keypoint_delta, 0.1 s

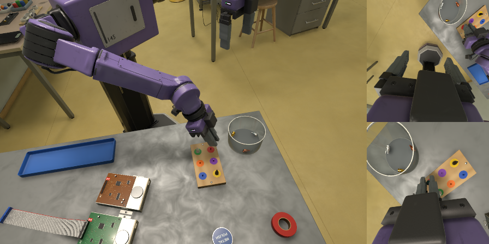R 41 574 392, 39 91 -17, -39 0 -92, 11. L 124 325 588, 0 100 0, -72 0 -69, 94. Camera 643, -8 76 64, 99 10 0

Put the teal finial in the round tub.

R540466513495501490503501509 L500500500
